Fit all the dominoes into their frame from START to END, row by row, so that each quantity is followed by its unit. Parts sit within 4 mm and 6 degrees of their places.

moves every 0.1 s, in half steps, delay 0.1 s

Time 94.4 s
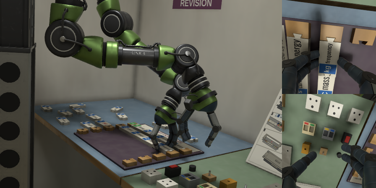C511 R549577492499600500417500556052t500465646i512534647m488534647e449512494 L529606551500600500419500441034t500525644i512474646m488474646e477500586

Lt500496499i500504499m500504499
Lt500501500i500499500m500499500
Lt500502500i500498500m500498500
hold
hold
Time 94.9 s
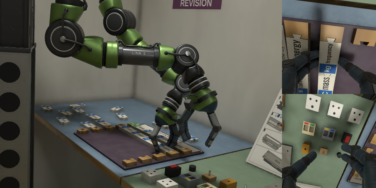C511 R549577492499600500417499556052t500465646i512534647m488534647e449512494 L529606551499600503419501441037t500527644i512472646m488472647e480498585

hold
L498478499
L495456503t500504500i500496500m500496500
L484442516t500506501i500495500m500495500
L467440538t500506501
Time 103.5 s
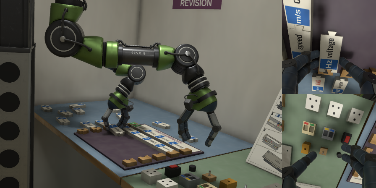C511 R549577493499600500417500556052t500465646i512534647m488534647e449512494 L480604593490598514422501437038t500528645i512473647m488473646e422512604

Lt500481493i500515495m500514496
L497494501t500484495i500513496m500512497
L497486501498500499500i500514496m500513497
L497480501491504495500t500487496m500512497
L497478501485508489500t500487497i500513497
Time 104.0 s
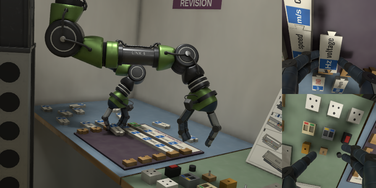C511 R549577493499600500417500556052t500465646i512534647m488534647e449512494 L480603593490598514422501437035t500526644i512474646m488474646e422511604

L497488501480510485500t500488497m500511497
L497500503478510484500i500512497
hold
L499506502492504493500t500488497i500511497m500510498
Lm500509498
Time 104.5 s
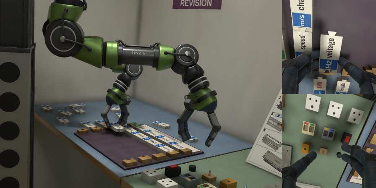C511 R549577493499600500417500556052t500465646i512534647m488534647e449512494 L480601594499600501419500442035t500526645i512474647m488474646e417511603

Lt500489497
Li500510497
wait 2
L496502499
L496504501
L497508501
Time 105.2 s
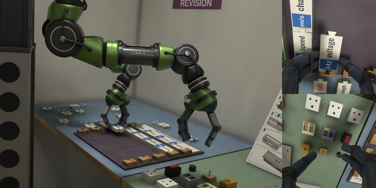C511 R549577493499600500417500556052t500465646i512534647m488534647e449512494 L481602594500600500418500442035t500526645i512474647m488474646e416511602

L497510501
L498514499
L498516499t500492498i500508498m500507498
L498516499t500497500i500503500m500502500
L498516499t500501500i500499500m500499500
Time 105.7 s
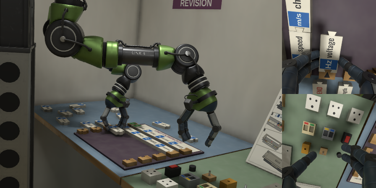C511 R549577493499600500417500556052t500465646i512534647m488534647e449512494 L480605594500600500418500442035t500527645i512474647m488474646e417511602

Lt500502500i500498500m500498500
hold
Lm500499500
Li500499500
Lm500499500
hold
L498488499m500499500
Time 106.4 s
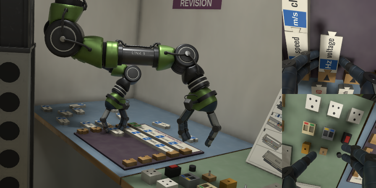C511 R549577493499600500417500556052t500465646i512534647m488534647e449512494 L480607594500600500418500442040t500529645i512472647m488472646e418511602

L498468499i500499500
L506448506499514496500t500505500i500494500m500494500
L519434519501538490500t500506500
L537442535503568484500
L552464548506594481500
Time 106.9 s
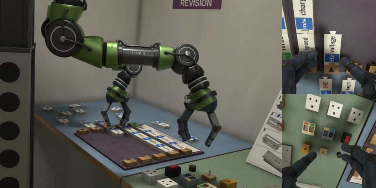C511 R549577493499600500417500556052t500465646i512534647m488534647e449512494 L482599595503600500414502449047t500532645i512468647m488468646e416510602

L564484556511610485500
L569494558513618492500
L571498559515622499500
L571500561517622507500
L571500561515622513500
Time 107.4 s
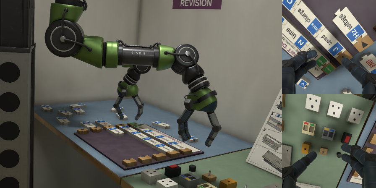C511 R549577493499600500417500556052t500465646i512534647m488534647e449512494 L497595607512599499406512533051t500535645i512466647m488466646e423512603

L573498561512622516500
L573498561509624518500
L572498563506624513500
L570498563506624506500
L570500563504624501500
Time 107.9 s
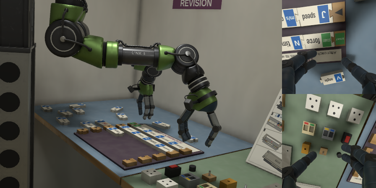C511 R549577493499600500417500556052t500465646i512534647m488534647e449512494 L512595620501600498467502594051t500535645i512466647m488466646e435512603

L570500563503624499500
L572500563503626499500
L566506557503614497500
L554520547501594496500
L538524533502564494500
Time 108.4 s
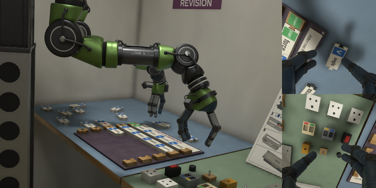C511 R549577493499600500417500556052t500465646i512534647m488534647e449512494 L527596633498600499552502585051t500535645i512466647m488466646e438512603

L521518519
L508508509501514496500
hold
hold
hold
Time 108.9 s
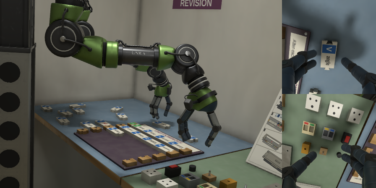C511 R549577493499600500417500556052t500465646i512534647m488534647e449512494 L531599636500600500569500572051t500535645i512466647m488466646e440512604

hold
hold
L498522499t500499500i500502500m500501500
L496544499t500494499i500505499m500505499
L496554499t500499500i500501500m500501500
L498548499t500491499i500507499m500507499
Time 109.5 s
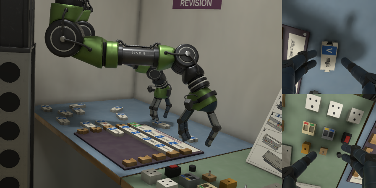C511 R549577493499600500417500556052t500465646i512534647m488534647e449512494 L530602636500600500569500572049t500533645i512468647m488467646e441512605

L500532500t500498501i500503501m500502501
Lt500496501i500504500m500504501
Lt500498501i500504500m500504501
Lt500498500i500503500m500502500
Lt500488497i500510498m500509498
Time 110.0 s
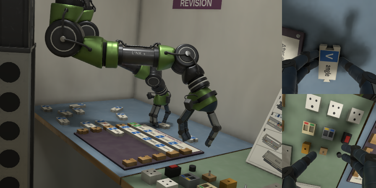C511 R549577493499600500417500556052t500465646i512534647m488534647e449512494 L530609636500600500569500572039t500528646i512472647m488472647e445512605

L498494499t500479492i500516495m500515495
L495468496t500481493i500515496m500514496
L490440486500502500500t500484495
L469430452500504500500t500486496i500514497m500512497
L447436416500508500500t500487496i500513496m500511497
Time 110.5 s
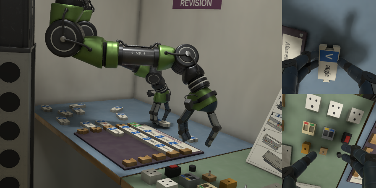C511 R549577493499600500417499556052t500465646i512534647m488534647e449512494 L530604636500600500569500572034t500525644i512474647m488474646e442512605

L428456386500510500500t500488497i500512497
L419474373500512500500m500510498
L417490368497512501500t500489497i500511497
L417496368497512501500m500509498
L417500368497512501500
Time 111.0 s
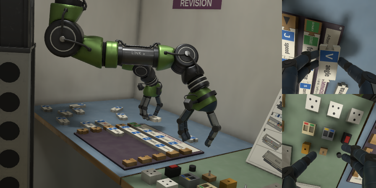C511 R549577492499600500417500556052t500465646i512534647m488534647e449512494 L517595613500600501574499567035t500526645i512474647m488474646e422511603

L415502367498512499500t500489497i500510498
L415506367498512499500
L419512373498512499500
L434528399
L452542428499506502500
